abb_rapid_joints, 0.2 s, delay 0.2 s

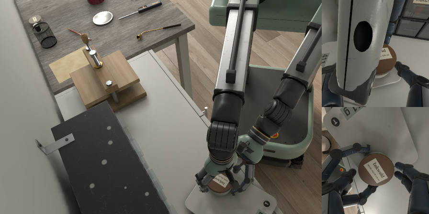R joints -2 88 268 0 -88 52, 737 -148 63, 0 0 -100, 65 -76 0, 88, tips 0 -53 145, 12 53 146, -12 52 147. L joints -21 74 143 33 -21 51, 726 -137 41, 69 -47 -55, -57 -82 0, 85, tips 0 52 146, 12 -50 147, -12 -48 147. Torso joints 598. Camera 1073 -104 902, -52 -28 -81, -28 95 -14
T_ROB_R: MoveAbsJ [-2.0,88.3,267.7,-0.3,-88.3,51.7], vmax, fine, tool0;
T_ROB_R: g_MoveTo 88.4;
T_ROB_R: Set_thumb [0.0,-53.2,145.4];
T_ROB_R: Set_index [11.5,52.6,146.4];
T_ROB_R: Set_middle [-11.5,52.1,146.6];
T_ROB_L: MoveAbsJ [-20.7,74.1,143.2,33.3,-21.2,50.8], vmax, fine, tool0;
T_ROB_L: g_MoveTo 84.6;
T_ROB_L: Set_thumb [0.0,52.5,145.6];
T_ROB_L: Set_index [11.5,-50.5,147.2];
T_ROB_L: Set_middle [-11.5,-47.9,146.7];
Set_torso [598.4];

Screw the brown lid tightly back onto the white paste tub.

T_ROB_R: MoveAbsJ [-2.0,88.3,267.8,-0.3,-88.3,51.8], vmax, fine, tool0;
T_ROB_R: g_MoveTo 90.3;
T_ROB_R: Set_thumb [0.0,-54.2,145.4];
T_ROB_R: Set_index [11.5,53.0,146.6];
T_ROB_R: Set_middle [-11.5,53.4,146.8];
T_ROB_L: MoveAbsJ [-20.7,74.1,143.5,33.3,-21.2,50.9], vmax, fine, tool0;
T_ROB_L: g_MoveTo 94.2;
T_ROB_L: Set_thumb [0.0,54.1,145.5];
T_ROB_L: Set_index [11.5,-52.7,146.9];
T_ROB_L: Set_middle [-11.5,-60.9,145.7];
